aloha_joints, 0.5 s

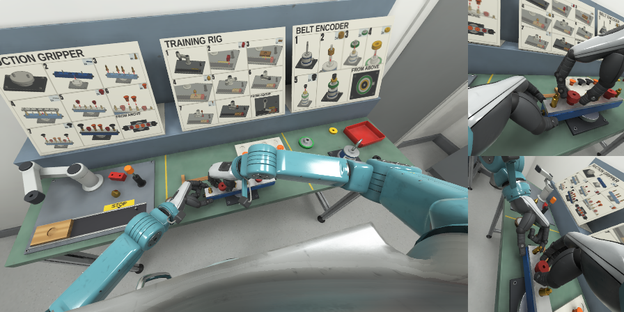R joints 38 35 -68 118 30 -63 26, 367 -46 83, 1 0 -100, 67 75 0, 23, tips 15 27 124, 22 66 125, 4 65 125. L joints 5 28 -45 107 17 -27 68, 367 4 45, 0 -79 -62, -100 -1 0, 17, tips 15 -25 124, 14 -69 125, 6 -45 63. Torso joints 420. Base. Head -14 54. Camera 106 -18 616, 56 -14 -81, -25 -97 0
[0.083, 0.486, -0.792, 1.859, 0.304, -0.469, 1.193, 0.17, 0.015, -0.025, 0.124, 0.014, -0.069, 0.125, 0.006, -0.045, 0.063, 0.669, 0.611, -1.183, 2.066, 0.528, -1.104, 0.450, 0.24, 0.015, 0.027, 0.124, 0.022, 0.066, 0.125, 0.004, 0.065, 0.125, 0.420, 0.000, 0.000, 0.000, -0.250, 0.950]

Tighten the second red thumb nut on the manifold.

[0.084, 0.489, -0.792, 1.865, 0.306, -0.474, 1.194, 0.01, 0.018, -0.060, 0.110, 0.021, -0.033, 0.109, 0.006, -0.045, 0.063, 0.585, 0.533, -1.156, 2.114, 0.265, -1.312, 0.771, 0.04, 0.018, 0.058, 0.113, 0.020, 0.046, 0.119, 0.005, 0.055, 0.121, 0.418, 0.000, 0.000, 0.000, -0.251, 0.950]
